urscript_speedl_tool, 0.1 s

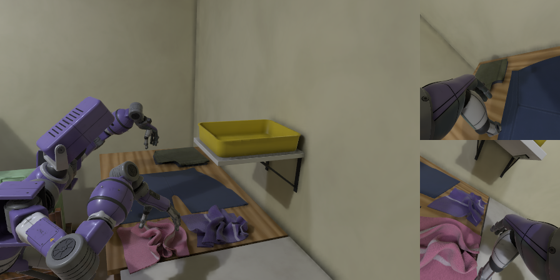R -148 597 913, 0 100 0, 99 0 13, 96, tips 15 -12 123, 21 106 124, 4 106 125, -13 107 122. L -294 538 1571, -2 100 -4, -45 -4 -89, 57, tips 15 -11 124, 21 -83 125, 4 -83 125, -12 -83 122. Base. Camera 731, 1 30 95, 100 -4 0

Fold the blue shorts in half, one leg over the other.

speedl(in_tool([0.000, 0.000, 0.000, 0.00, 0.00, 0.00]), a=5) # right
rq_move(0) # right
set_thumb([0.000, 0.000, 0.000]) # right
set_index([0.000, 0.000, 0.000]) # right
set_middle([0.000, 0.000, 0.000]) # right
set_ring([0.000, 0.000, 0.000]) # right
speedl(in_tool([0.000, 0.000, 0.000, 0.00, 0.00, 0.00]), a=5) # left
rq_move(105) # left
set_thumb([0.000, 0.000, 0.000]) # left
set_index([0.000, 0.000, 0.000]) # left
set_middle([0.000, 0.000, 0.000]) # left
set_ring([0.000, 0.000, 0.000]) # left
set_base([0.100, 0.111, 0.37])
